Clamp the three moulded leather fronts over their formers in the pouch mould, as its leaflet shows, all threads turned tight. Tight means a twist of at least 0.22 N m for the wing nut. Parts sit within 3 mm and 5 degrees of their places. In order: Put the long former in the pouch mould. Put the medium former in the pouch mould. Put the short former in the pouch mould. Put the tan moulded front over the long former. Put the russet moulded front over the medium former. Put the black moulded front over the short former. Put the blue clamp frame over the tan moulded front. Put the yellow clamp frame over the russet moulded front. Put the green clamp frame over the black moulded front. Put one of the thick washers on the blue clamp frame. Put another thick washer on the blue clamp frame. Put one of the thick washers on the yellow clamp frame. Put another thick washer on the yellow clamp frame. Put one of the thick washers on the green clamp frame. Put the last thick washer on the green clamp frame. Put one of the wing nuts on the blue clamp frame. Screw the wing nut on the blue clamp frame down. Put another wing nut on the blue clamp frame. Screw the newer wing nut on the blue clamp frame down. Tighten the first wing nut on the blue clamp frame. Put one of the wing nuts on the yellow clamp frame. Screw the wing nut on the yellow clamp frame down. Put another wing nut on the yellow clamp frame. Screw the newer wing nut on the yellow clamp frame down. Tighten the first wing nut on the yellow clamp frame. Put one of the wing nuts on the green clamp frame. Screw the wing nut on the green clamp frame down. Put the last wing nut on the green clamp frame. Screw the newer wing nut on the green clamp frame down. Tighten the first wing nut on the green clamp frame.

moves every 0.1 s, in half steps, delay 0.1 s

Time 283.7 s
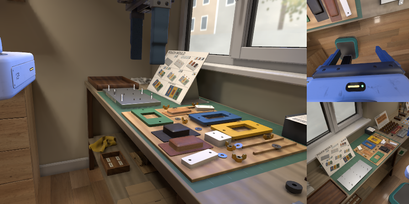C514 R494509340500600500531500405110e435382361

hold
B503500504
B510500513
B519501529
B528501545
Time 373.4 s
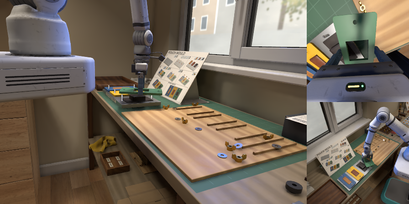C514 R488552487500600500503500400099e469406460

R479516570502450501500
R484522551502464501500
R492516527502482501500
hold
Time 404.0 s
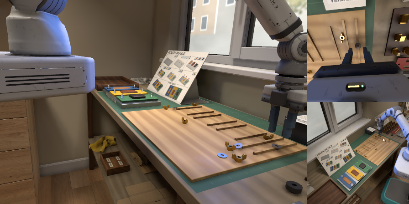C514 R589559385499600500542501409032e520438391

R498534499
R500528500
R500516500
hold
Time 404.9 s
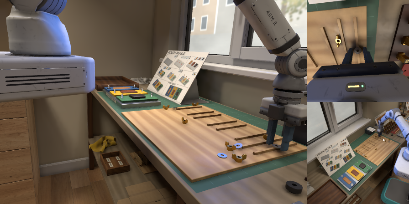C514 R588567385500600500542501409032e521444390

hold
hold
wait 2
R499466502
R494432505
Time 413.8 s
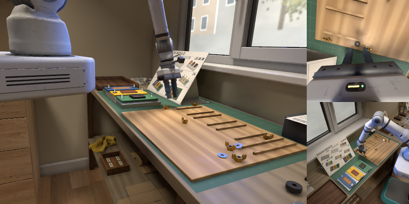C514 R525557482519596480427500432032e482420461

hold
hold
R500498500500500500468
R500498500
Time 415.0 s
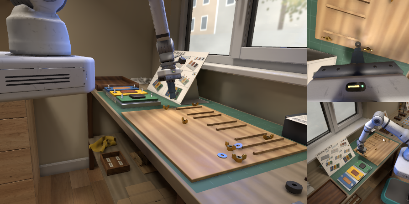C514 R526558482519597483432500427000e484420460

R526518490511440521500
R525516491508442522500
R524516488507442521500
R520516490504452518500
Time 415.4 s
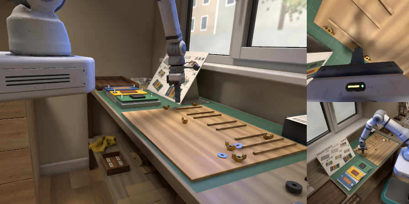C514 R532562480508600497469500405000e492422453

R511516496503474510500
R500516500
R497514500500498500500
R497510500
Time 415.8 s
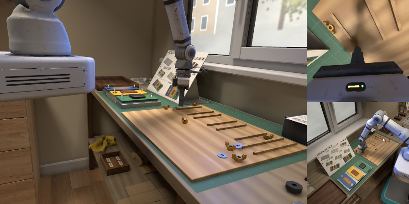C514 R534566479500600501490501400000e496426451

R492506501
R484502501
R482500501
R487492500
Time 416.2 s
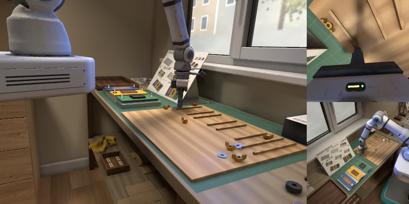C514 R533567479500600500491500400000e496427452

R497478500
R497470500500500500515
R490474500
R483482502
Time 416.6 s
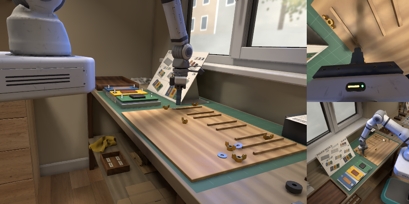C514 R531564480500600500491500400000e494424452

R480484503
R480482500
R480482500
R484486501500500500517
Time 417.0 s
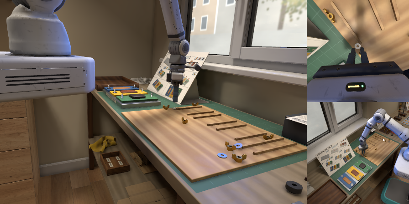C514 R527560480500600500491500400015e491420452

R492494501
hold
hold
hold
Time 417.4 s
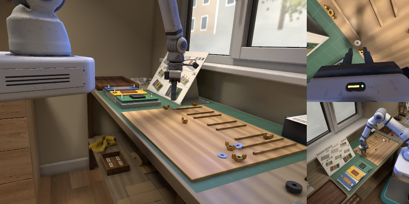C514 R525558480500600500491500400032e490418452

hold
R504516501500514500500
R508532499500528500500
R511542499500536500500
R511540499500534500500
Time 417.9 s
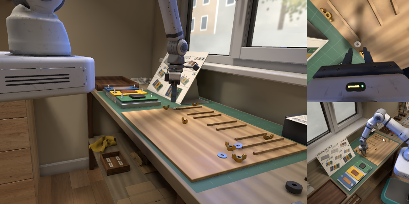C514 R526561480500600500481500402032e492420452

R507534501500522500500
R503528500
R500516500
hold
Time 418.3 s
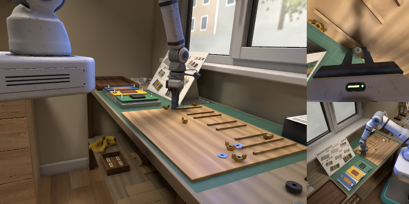C514 R528568480500600500465500406032e495427454

hold
R500502500500500500468
hold
hold
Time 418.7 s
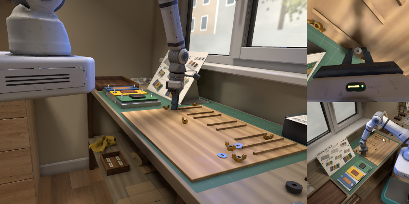C514 R528569480500600500465500406029e495427454

hold
hold
hold
R499468502
R496434505500498500500
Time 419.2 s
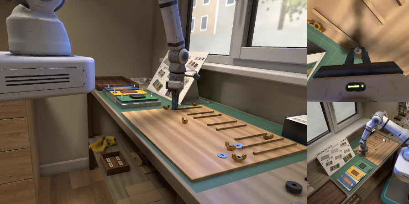C514 R528569480500600500465500406021e495427454

R484412521500494500500
R471416541500490500500
R457438565500488500500
R445462581500488500500
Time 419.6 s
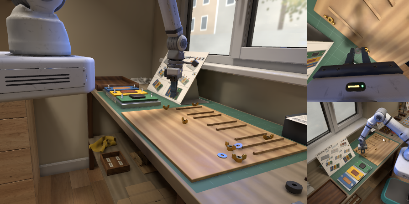C514 R525554484500600500469500405021e487416453

R439482592500488500500
R439494595502488501500
R438500593502488501500
R439500592502488501500
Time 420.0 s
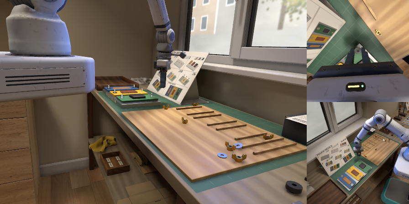C514 R514549500501600500476500403021e477414461

R438500593500488500500
R438500593500488500500
R438498593502488501500
R440500588502488501500
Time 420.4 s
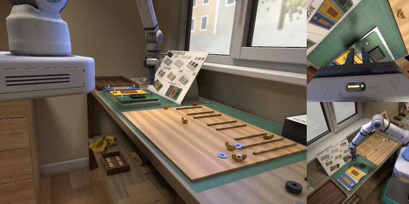C514 R502549520500600500485500401021e468419471

R450502575500490500500
R463506555500494500500
R480504530
hold
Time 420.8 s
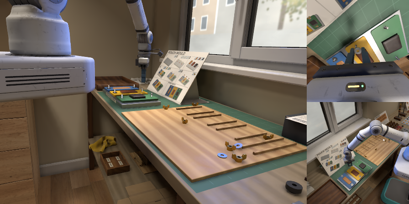C514 R490549538500600500493500400021e461425478

hold
hold
R502514501
R503528500
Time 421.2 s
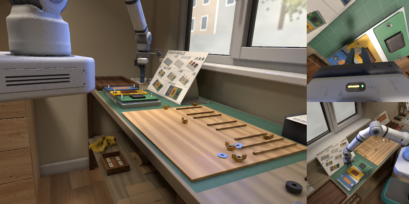C514 R489550539500600500493500400021e461426479

R501536498
R501536498
R501528498
R501522498
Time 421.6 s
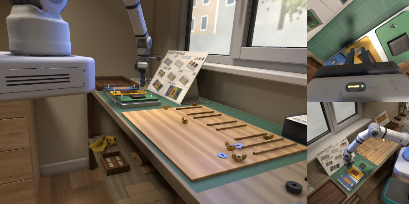C514 R489556540500600500493500400021e462430481

R500516500
R498516499
R500518500
R500516500
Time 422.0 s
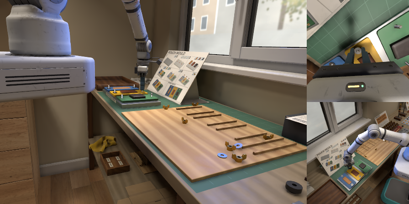C514 R489560539500600500493500400021e463433482

R500508500
hold
hold
R500500500500500500511
